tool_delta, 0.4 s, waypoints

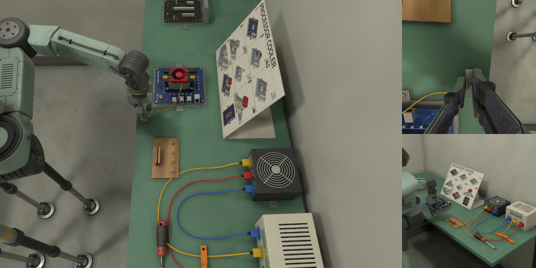R -169 904 582, 0 100 0, -100 0 -7, 9. Camera 1745, 3 87 48, 100 -3 0

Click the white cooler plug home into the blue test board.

R455502499501500418498
